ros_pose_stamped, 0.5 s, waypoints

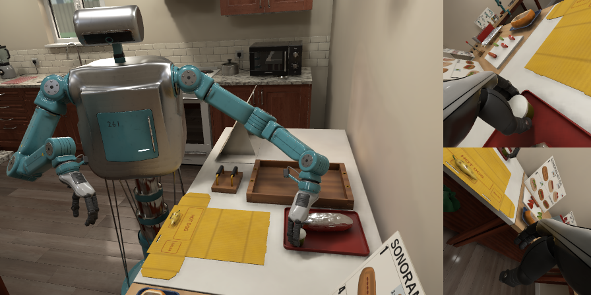R 407 -98 117, 23 -18 -96, 60 80 0, 59, tips 15 10 124, 21 84 125, 4 84 125. L 464 539 29, 0 0 -100, -86 51 0, 37, tips 15 -20 124, 21 -72 125, 4 -72 125. Base. Camera 1200 327 670, -91 1 -41, 4 100 -7
right_pose: {position: {x: 0.4070, y: -0.0983, z: 0.1166}, orientation: {x: 0.314, y: 0.938, z: -0.048, w: 0.138}}
right_gripper: {position: 0.0593}
right_thumb: {thumb_x: 0.0149, thumb_y: 0.0098, thumb_z: 0.1245}
right_index: {index_x: 0.0215, index_y: 0.0842, index_z: 0.1251}
right_middle: {middle_x: 0.0044, middle_y: 0.0840, middle_z: 0.1249}
left_pose: {position: {x: 0.4645, y: 0.5394, z: 0.0294}, orientation: {x: 0.496, y: -0.868, z: 0.001, w: 0.001}}
left_gripper: {position: 0.0375}
left_thumb: {thumb_x: 0.0154, thumb_y: -0.0199, thumb_z: 0.1241}
left_index: {index_x: 0.0214, index_y: -0.0724, index_z: 0.1253}
left_middle: {middle_x: 0.0042, middle_y: -0.0724, middle_z: 0.1254}
base: {forward: 0.0000, left: 0.0000, turn_left: 0.000}

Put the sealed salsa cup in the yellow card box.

right_gripper: {position: 0.0596}
right_thumb: {thumb_x: 0.0150, thumb_y: 0.0099, thumb_z: 0.1245}
right_index: {index_x: 0.0214, index_y: 0.0844, index_z: 0.1251}
right_middle: {middle_x: 0.0044, middle_y: 0.0837, middle_z: 0.1250}
left_pose: {position: {x: 0.4647, y: 0.5331, z: 0.0723}, orientation: {x: 0.496, y: -0.868, z: 0.001, w: 0.001}}
left_gripper: {position: 0.0225}
left_thumb: {thumb_x: 0.0163, thumb_y: -0.0300, thumb_z: 0.1224}
left_index: {index_x: 0.0210, index_y: -0.0655, index_z: 0.1242}
left_middle: {middle_x: 0.0046, middle_y: -0.0676, middle_z: 0.1243}
base: {forward: -0.0002, left: -0.0001, turn_left: 0.000}
